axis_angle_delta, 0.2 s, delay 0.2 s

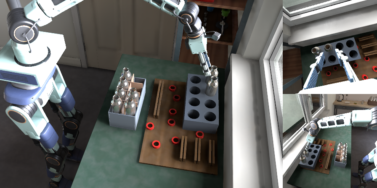R 766 151 249, 41 1 -91, 5 -100 1, 46. Base. Camera 669 -811 1101, -13 65 -75, 98 21 1

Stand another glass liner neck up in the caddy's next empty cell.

position: 3.4 1.4 -2.0; rotation: 0.56 -0.70 0.44 1.1
base: 0.0 0.0 0.0
